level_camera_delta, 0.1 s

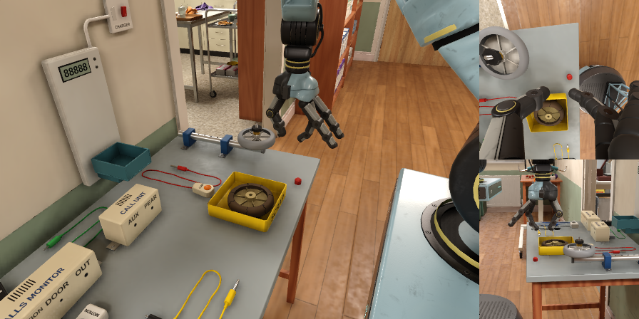R 140 407 789, 0 100 1, 85 0 -52, 35, tips 0 -30 175, 30 124 157, 0 28 178, -30 125 157. Camera 563, -1 53 85, 100 2 0

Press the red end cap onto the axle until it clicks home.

R518532474499496500501t500500500i500500500m500500500r500500501
